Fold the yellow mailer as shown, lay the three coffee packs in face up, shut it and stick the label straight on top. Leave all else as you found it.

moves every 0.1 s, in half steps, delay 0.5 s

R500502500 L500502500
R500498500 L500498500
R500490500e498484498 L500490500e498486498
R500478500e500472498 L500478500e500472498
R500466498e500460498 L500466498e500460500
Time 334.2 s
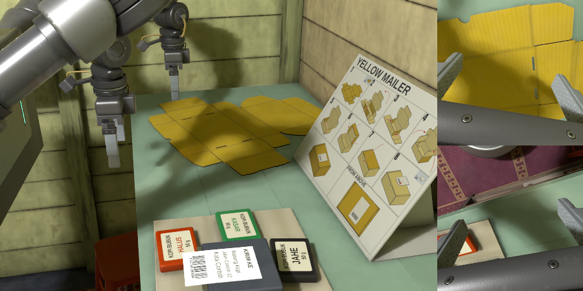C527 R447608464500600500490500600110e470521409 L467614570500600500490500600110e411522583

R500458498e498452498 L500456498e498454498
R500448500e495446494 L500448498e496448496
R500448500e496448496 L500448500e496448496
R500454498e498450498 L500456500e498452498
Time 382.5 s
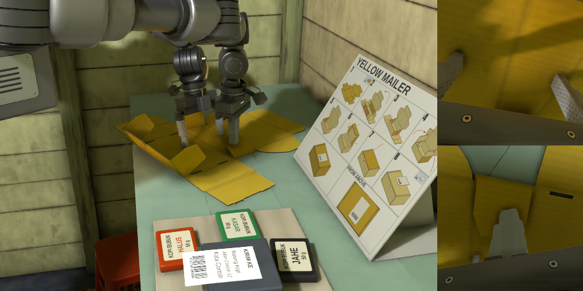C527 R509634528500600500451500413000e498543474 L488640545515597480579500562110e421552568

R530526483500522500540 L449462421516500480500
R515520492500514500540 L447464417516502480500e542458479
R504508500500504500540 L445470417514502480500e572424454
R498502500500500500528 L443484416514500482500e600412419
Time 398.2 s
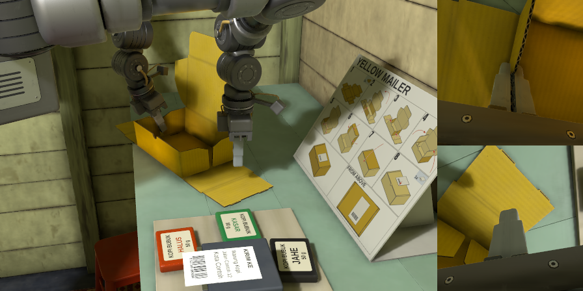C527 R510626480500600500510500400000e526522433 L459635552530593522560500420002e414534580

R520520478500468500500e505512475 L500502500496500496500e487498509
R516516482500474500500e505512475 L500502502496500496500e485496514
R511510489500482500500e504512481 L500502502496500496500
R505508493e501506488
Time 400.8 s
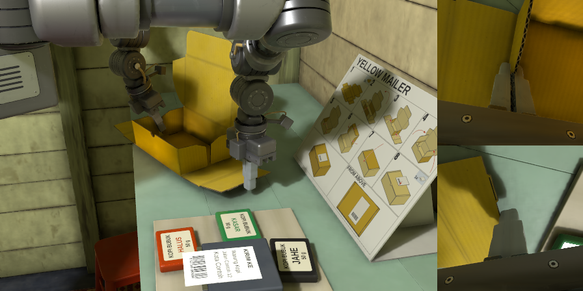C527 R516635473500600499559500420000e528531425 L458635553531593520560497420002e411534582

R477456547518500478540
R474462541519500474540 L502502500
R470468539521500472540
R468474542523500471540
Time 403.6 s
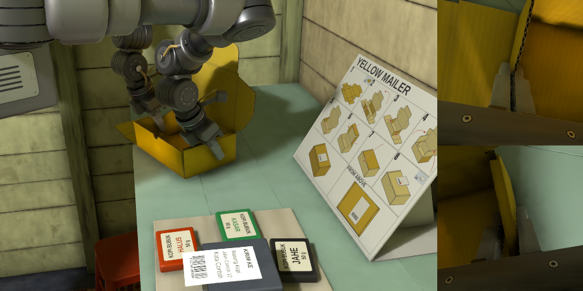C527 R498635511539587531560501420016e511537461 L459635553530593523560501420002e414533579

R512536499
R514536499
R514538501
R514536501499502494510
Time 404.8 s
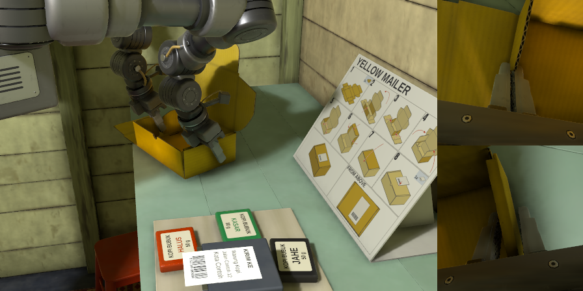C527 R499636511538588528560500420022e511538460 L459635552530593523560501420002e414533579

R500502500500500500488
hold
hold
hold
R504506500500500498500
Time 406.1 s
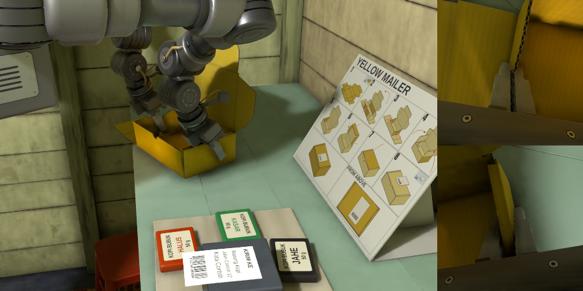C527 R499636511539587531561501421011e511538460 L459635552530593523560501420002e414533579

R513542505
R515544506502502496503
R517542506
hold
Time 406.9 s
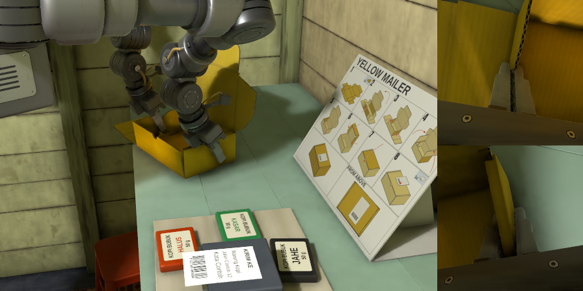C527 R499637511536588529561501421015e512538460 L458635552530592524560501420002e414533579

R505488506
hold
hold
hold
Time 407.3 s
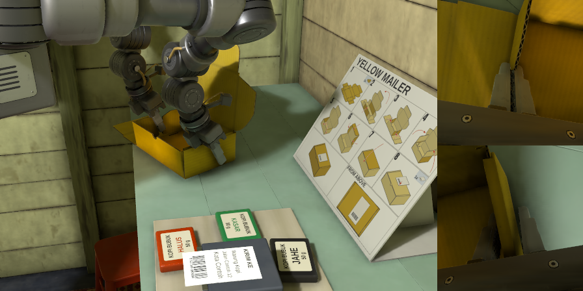C527 R499637511535589527561500421022e512538460 L458635552530592524560501420002e414534579

hold
R500502500500500500488
hold
hold
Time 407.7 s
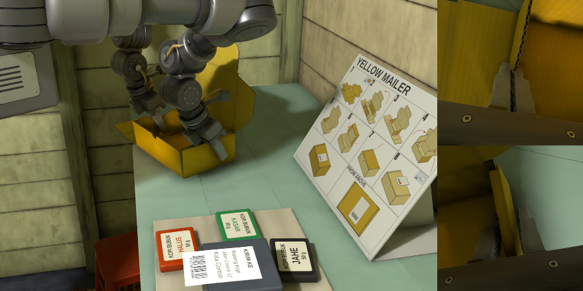C527 R499635512539587530561500421022e511537461 L458635553530593523559500420002e413533580

hold
R502504500
R502510500
R500516500
R502520500
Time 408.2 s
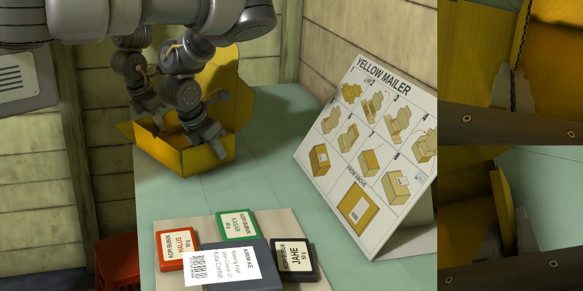C527 R499635512539587530561500420011e511537461 L459635553530593522559500420002e413533580

R502524500
R504526502
R504530502
R506532501
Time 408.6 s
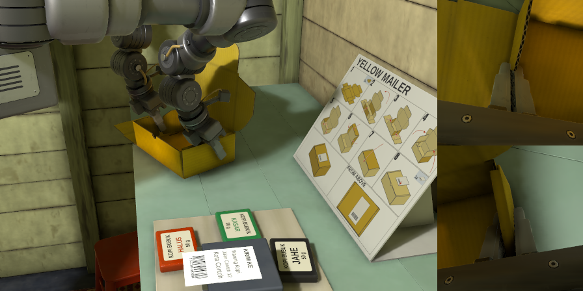C527 R499635512539587530561500420011e511537460 L459635552530593523560500420002e414533580

R508536503
R508540503
R511542505503500494503
R513542505
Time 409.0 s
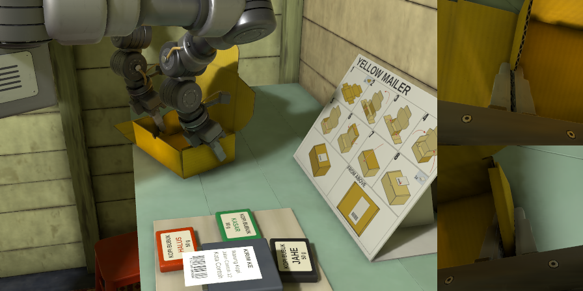C527 R499636512538587530561500421011e511538460 L458635552530593523560500420002e414533580

R515540504
hold
R517534506507502487507
R513510505
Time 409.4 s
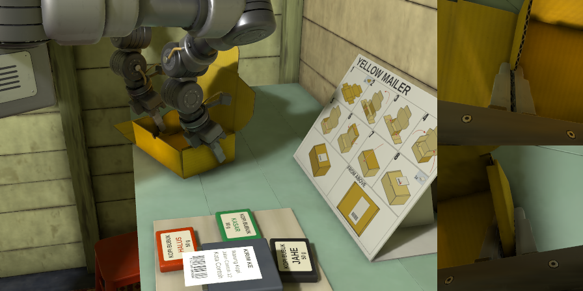C527 R499637511537589529561501421011e512539460 L458635552530593523560500420002e414533580

R506484503e495486513
R504482504e494480515
Re497490508
hold
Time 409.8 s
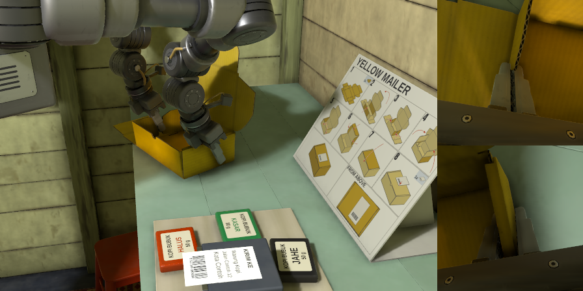C527 R499638511535590527561501421021e512539459 L458635552530593523560500420002e414533580

hold
R500506500502500498486
R500510498504500500500
R500512500
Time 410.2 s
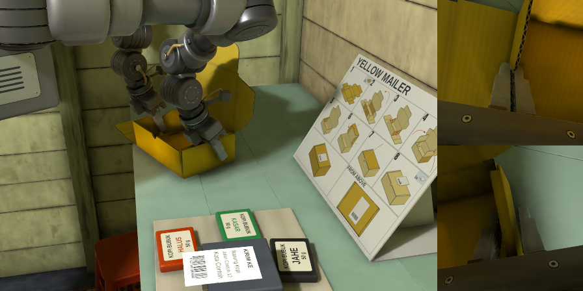C527 R499635512538588529561500420022e511537461 L459635553530593522559500420002e413533580

R500512498
R500516498
R500518500
R500524500500500498497
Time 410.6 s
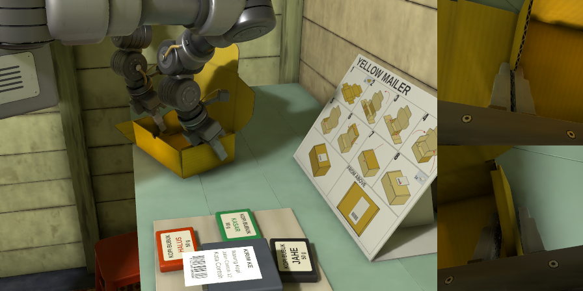C527 R499635512540586530561500420018e511537461 L459635553530593522559500420002e413533580

R502530500
R502536500
R504540500
R506544501500500500500
R506546501
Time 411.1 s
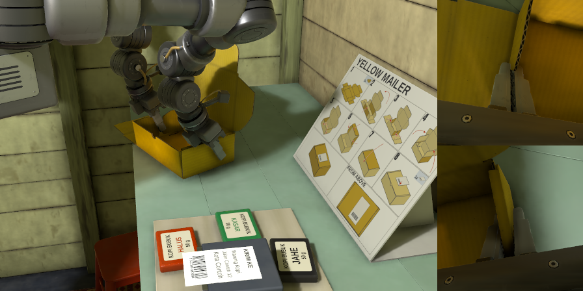C527 R499635512540586531560501420010e511538460 L458635552530593522559500420002e413533580

R508546503
R508548503
hold
R511546505
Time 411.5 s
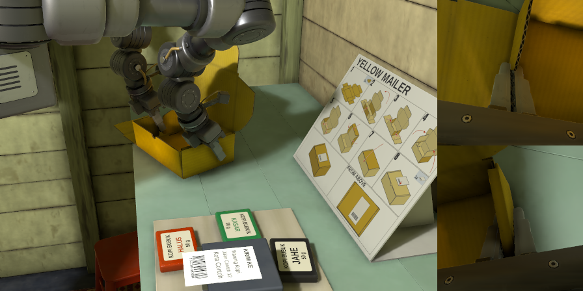C527 R499636511540586531560501420010e511539460 L458635552530593523560500420002e414533580

hold
hold
L504506504
hold
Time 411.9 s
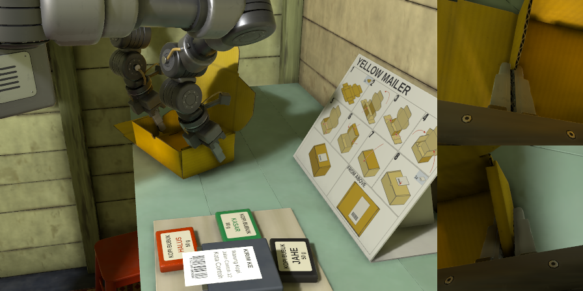C527 R499637511538588530560501420010e512539459 L458635552530592523560500420002e414533580

hold
hold
L506508503
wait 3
R511542505 L505508506500500500534
hold
R511540505
L506506503
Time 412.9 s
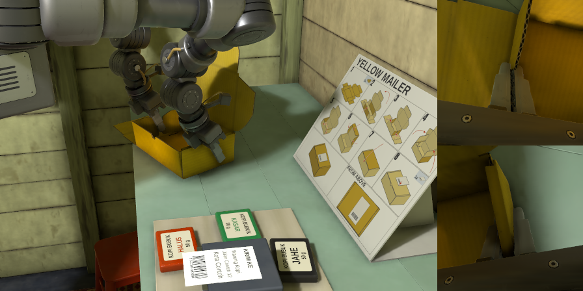C527 R499637511537588529560501420009e512539459 L458635552531592523559500420002e413534580

hold
R511540505505500491504
hold
hold
hold
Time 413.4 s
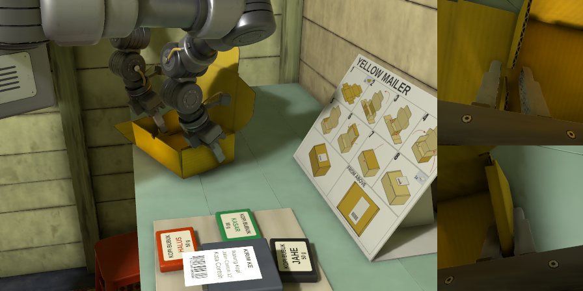C527 R499637511537588529560501420009e512539459 L458635552531592523559500420031e413534580

hold
R515536506 L504506504
hold
R517536506
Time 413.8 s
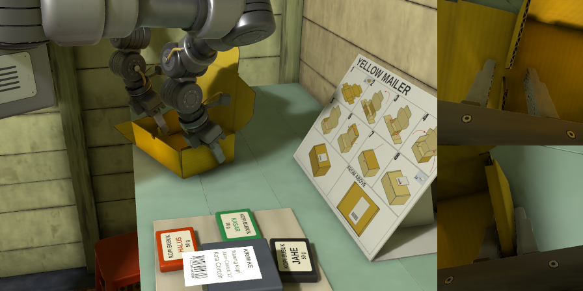C527 R499637511536589529561501420013e512539459 L458635552531592523559500420036e413534580

hold
hold
hold
L506508503498500502500
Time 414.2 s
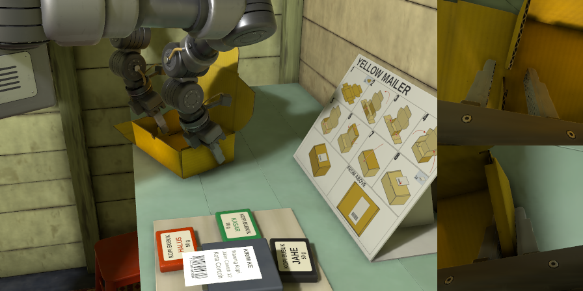C527 R498638511535589528561501421013e512539459 L458635552531592523559500420036e413534580

R517536506 L509510505
L509510507
L507510505
hold
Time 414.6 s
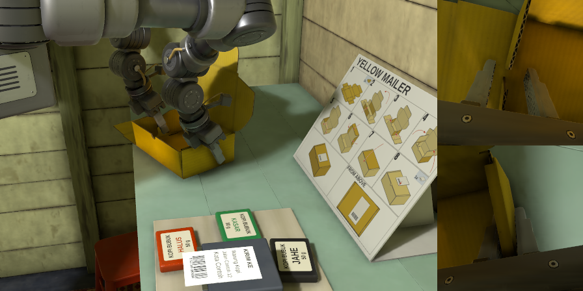C527 R498638511535589528561501421013e512539459 L458635552531592523559500420036e413534580

hold
hold
R511512505509500487509
R502490500507500489500
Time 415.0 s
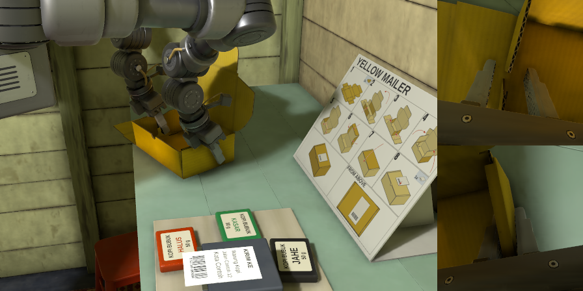C527 R498638511535589528561501421013e512539459 L459635553530593523559500420036e413534580

R487480491498500500500
R472478481489500511500
R476484480491500511500
R489496491496500504500
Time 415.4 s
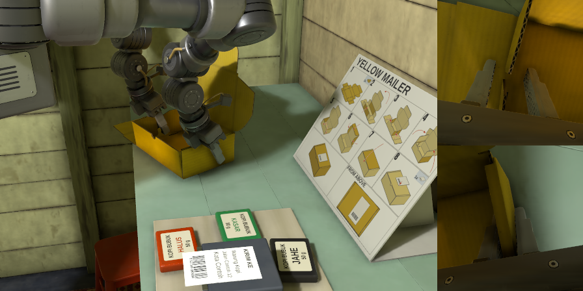C527 R498638511535589528561501421013e512539459 L459636553530593523559500420036e413534580

R500502500
R502504502500500500478
hold
hold
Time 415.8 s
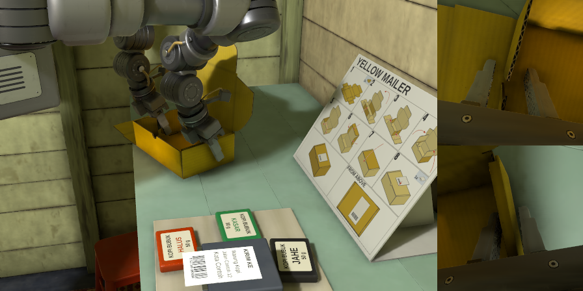C527 R496634509532591525561501421022e512536459 L460636554530593522559500420036e413534580

hold
R500504500
hold
hold
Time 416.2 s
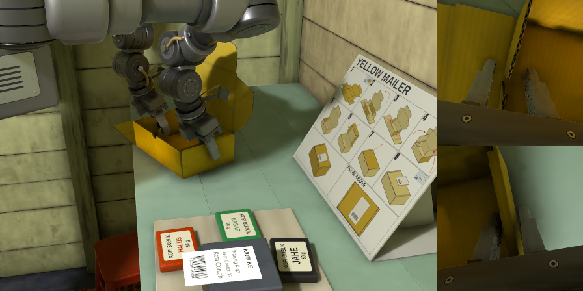C527 R495633508530592524561501421022e513535459 L460636553530593522559500420036e413534580

hold
L500500498
R500506500 L491482493
R500508500 L481458488
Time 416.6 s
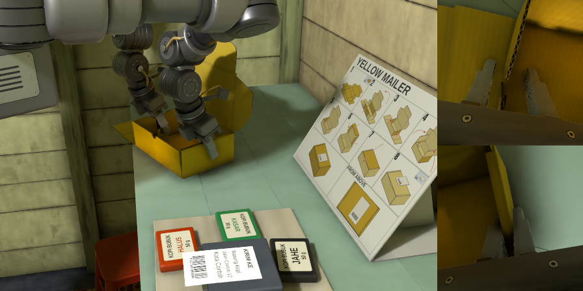C527 R495633508530592524561500421009e513535459 L459636553530593522559500420036e413534580

R500510500 L472432485500498502500
L464420488498498502464
L456434519495498507500
L448462558490498515500e425446548
L447492584486498520500e403468557
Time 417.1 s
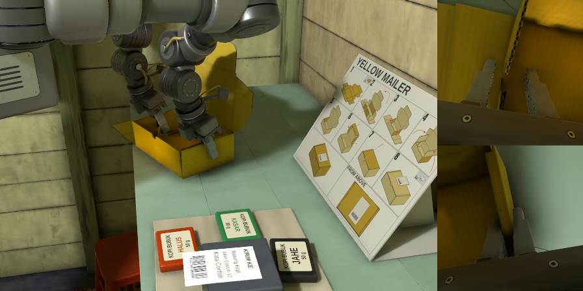C527 R495633508530592524561500421009e513535459 L458633552530593522559500420036e413533580

L448512594484500520500e405490550
R500510500502500502500 L449534592484500520500e414508541
L451550586484500520500e433518529
R502510498504500504500 L454558577486500520500e448538522
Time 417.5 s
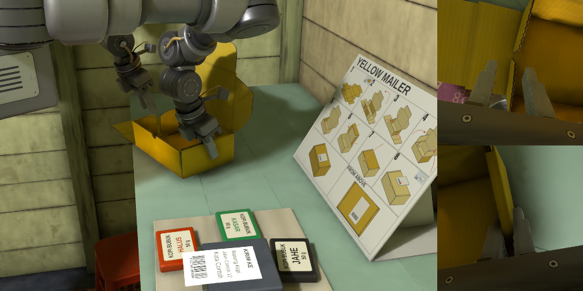C527 R495633508530592524561501421009e513535459 L450619553527594521560500420025e410521583

R502510498504500504500 L455558573488500517500e459544514
R502508498504500504500 L462548560490500515500e473536509
R502508498504500504500 L474534543491500511500e484520504
L488518521e498506502
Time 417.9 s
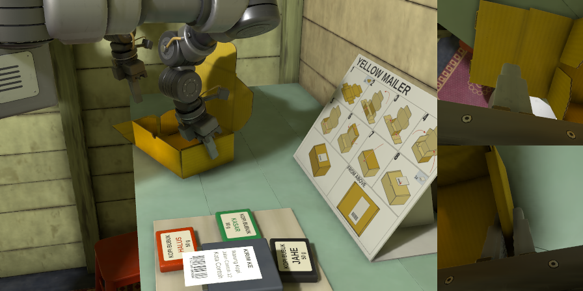C527 R495633508530592524561501421009e513535459 L439622572513599510561500421000e391519593

L497508508
hold
hold
hold
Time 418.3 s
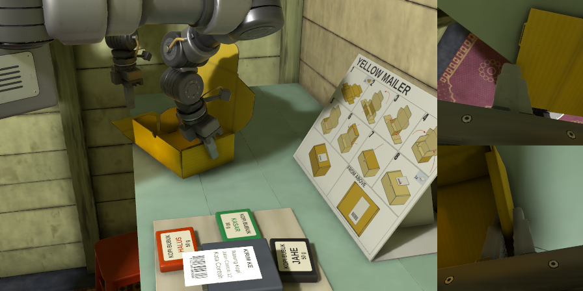C527 R495633508528592526561504421009e514536456 L431632586501600501561500420000e383527597

hold
L500502498
L498500496
L496500496
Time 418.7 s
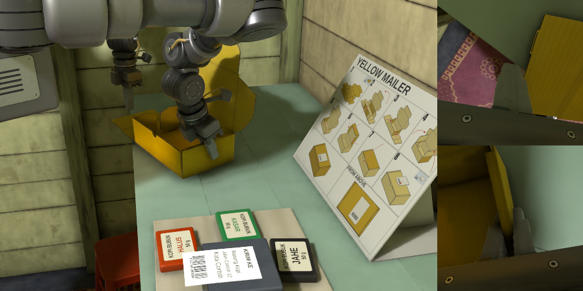C527 R495633508527592527561506421009e515536455 L430634588500600500561500420000e382528597

hold
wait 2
L504528498
L506548495500498500500
L507542489
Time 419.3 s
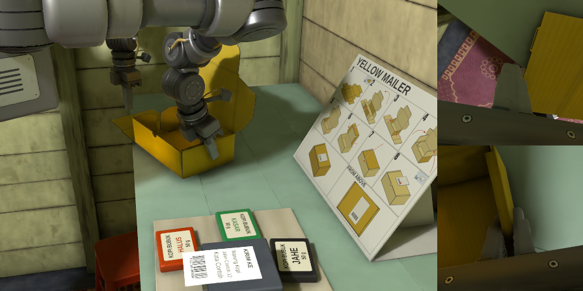C527 R495633508527592527561506421009e515536455 L429633587500600500561500420000e382528597

L512518485
L510498485
L507486491
R500510498500500500500 L509476493
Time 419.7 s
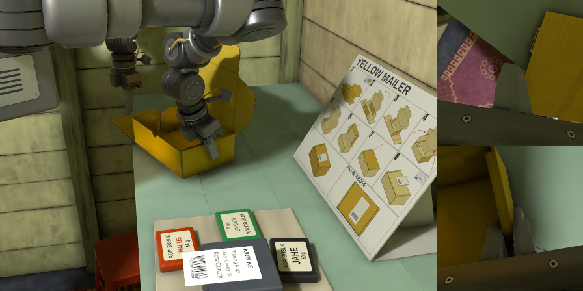C527 R495633508527592527561506421009e515536455 L429637587500600500561500421000e382529597

R498510498498500498500 L513472489
R498510498496498496500 L516468484
R498510500 L522466482
R498510500498498498500 L528460479502500496500
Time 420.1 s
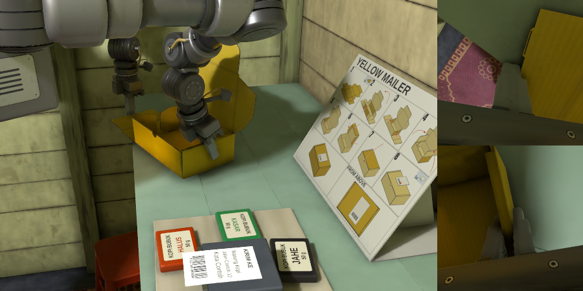C527 R495633508527592527561505421009e515536455 L431639584500600500561500421000e385533596

R498510500498498498500 L536454476505500491540
L543450471510500485540
L543454469516500480540e512464495
L541458466518500476540e510466495
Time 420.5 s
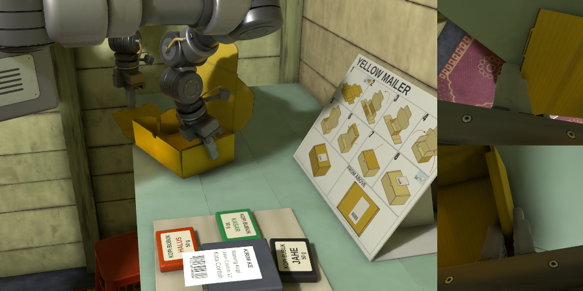C527 R495633508529592525561502421009e514536457 L433633583500600500561500421000e385529596

L536462464519500474540
L532468462521500474537
L534474460523500471500
L536482460521500472500
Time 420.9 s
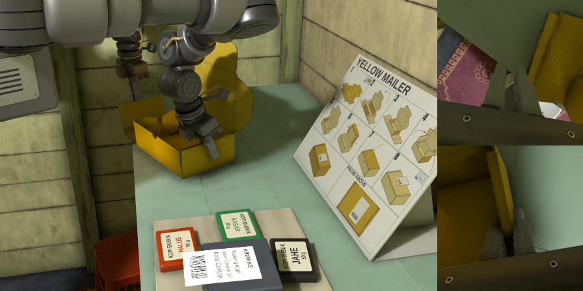C527 R495633508531592523560500420009e513536459 L439623578507600505561500421018e387524595

L536490458521500472500
L539500454512500483500
L541510449505500493500
L539518450
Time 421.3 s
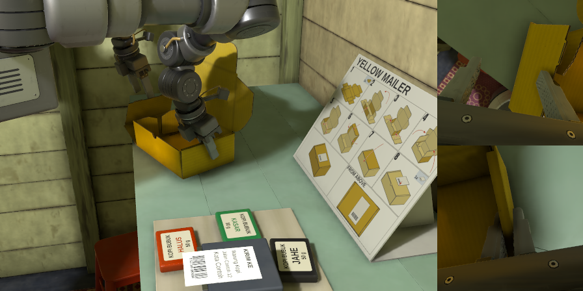C527 R495633508531592523561500421009e513536459 L446615570525595520561501421076e391519593

L536526456e560510457
L531534469e543516467
L528538481
L521546492
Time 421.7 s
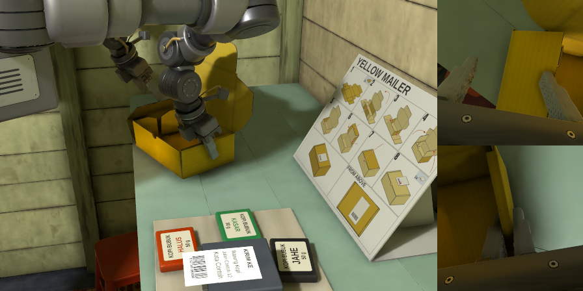C527 R495633508531592523561500421009e513536459 L453613561539587530561500421077e402520588

L514552502
L505552512
L498548520500500500460
L495542527500500500460
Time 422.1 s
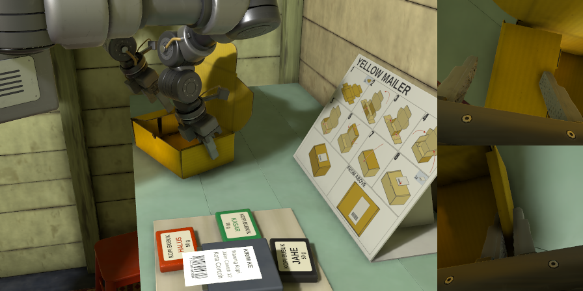C527 R495633508530592524561500421009e513536459 L461618552539587531561500421077e415524579

L493536529500500500460
L500530518500500500460
L507524507500500500460
L508518503502500500466
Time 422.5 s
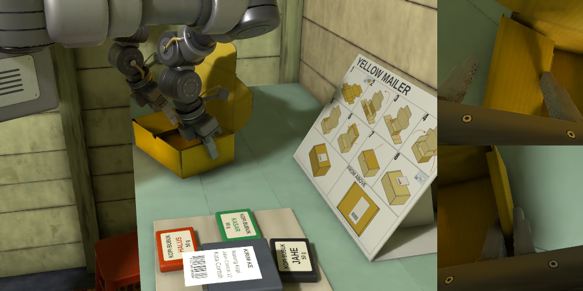C527 R495633508530592524561500421009e513536459 L463627553539587531561500421077e416531578

L505514506
L501518510
L501522512
L503528512
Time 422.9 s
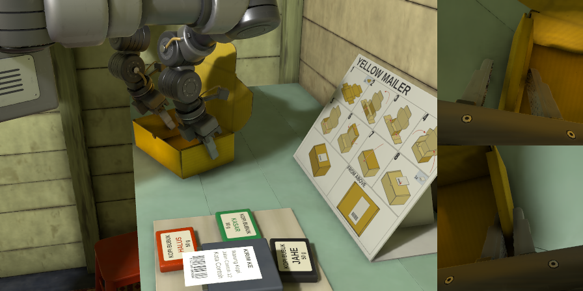C527 R495633508531592524561500421009e513536459 L463634556540587530561499421035e411537581

L503536512
L505538508
L505538508500498502503e505514493
L505540510e505514493
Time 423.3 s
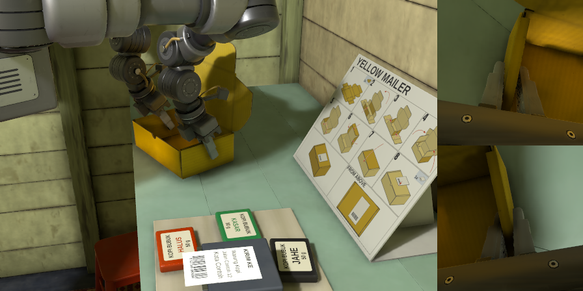C527 R495633508530592524561500421009e513536459 L464634556541586530561499421015e411538581

L507540509
L509536513
L511532513507498493508
L509510511
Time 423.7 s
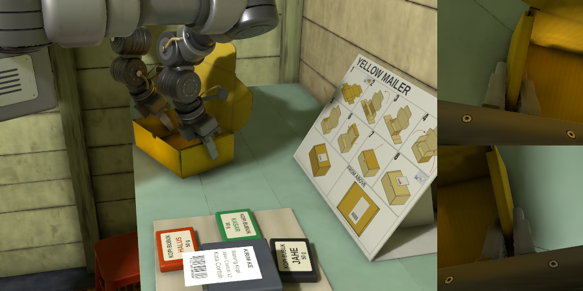C527 R495633508531592524561500421009e513536459 L463636556540587530561500421011e411539581

L507488507
L507484505
hold
hold
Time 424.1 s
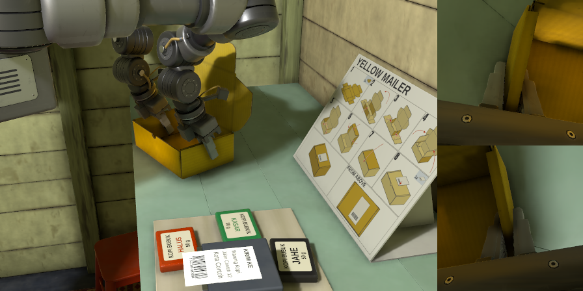C527 R495633508531592524561500420009e513536459 L463638556536589527561499421020e412539581

hold
hold
hold
hold
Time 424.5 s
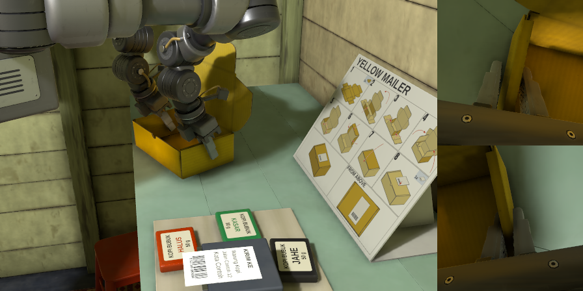C527 R495633508531592524561500421009e513536459 L464635557538588529561500421022e412538580

L500504502
hold
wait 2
L502510500500502500478
L502518502
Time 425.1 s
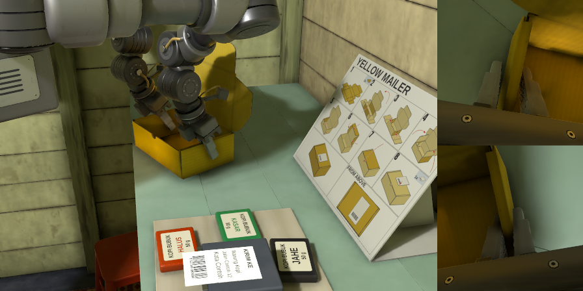C527 R495633508530592524561500421009e513536459 L464635557539587531562500421022e412538580

L502518502
L500516502
L500522504
L502528504
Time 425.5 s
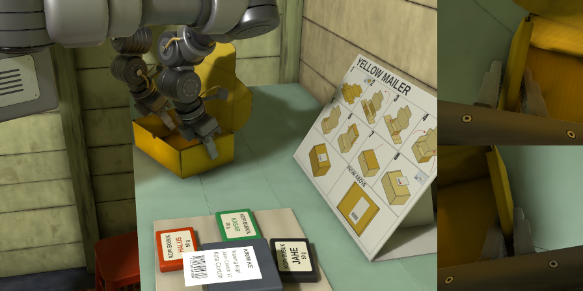C527 R495633508530592524561500421009e513536459 L464635557539587531561500421022e412538580

L503534506
L503540506
L505542506
L505542508502500498504
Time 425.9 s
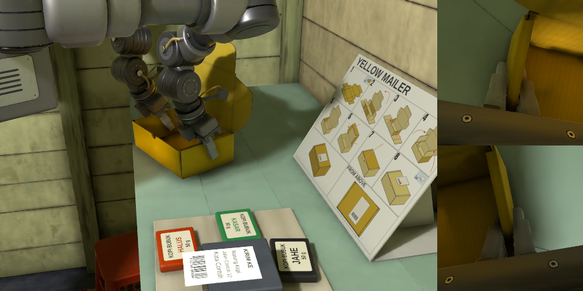C527 R495633508530592524561500421009e513536459 L464636557539587530561500421009e412539581

L507544509
hold
hold
L509538511505498491510
